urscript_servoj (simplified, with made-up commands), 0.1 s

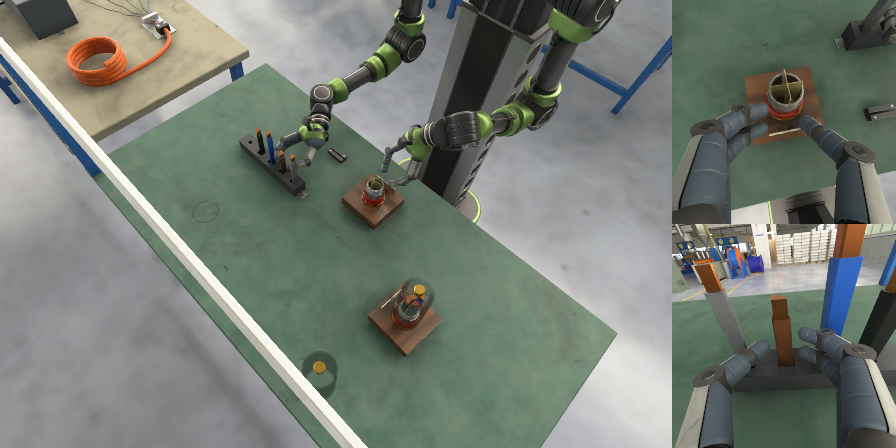R joints 6 -10 96 81 -48 11, 609 -179 70, 98 2 -21, 3 -100 1, 31, tips 0 -25 145, 12 24 147, -12 24 146. L joints -8 -16 131 44 -85 78, 446 83 113, 58 -15 -80, -26 -97 -1, 33, tips 0 25 145, 12 -25 146, -12 -25 146. Torso joints 661. Base. Camera 1062 469 1039, -37 -35 -86, -72 69 3
right: servoj([0.1084, -0.1697, 1.6750, 1.4111, -0.8419, 0.1869])
right: rq_move(191)
right: set_thumb([0.000, -0.025, 0.145])
right: set_index([0.012, 0.024, 0.147])
right: set_middle([-0.012, 0.024, 0.146])
left: servoj([-0.1436, -0.2858, 2.2942, 0.7600, -1.4910, 1.3585])
left: rq_move(188)
left: set_thumb([0.000, 0.025, 0.145])
left: set_index([0.012, -0.025, 0.146])
left: set_middle([-0.012, -0.025, 0.146])
set_torso([0.661])
set_base([0.000, 0.000, 0.0000])

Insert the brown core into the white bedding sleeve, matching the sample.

right: servoj([0.1076, -0.1633, 1.6700, 1.4085, -0.8419, 0.1904])
right: rq_move(192)
left: servoj([-0.1612, -0.2940, 2.3435, 0.7404, -1.5135, 1.4096])
left: rq_move(200)
left: set_thumb([0.000, 0.019, 0.143])
left: set_index([0.012, -0.021, 0.145])
left: set_middle([-0.012, -0.021, 0.145])
set_base([0.000, 0.000, 0.0002])
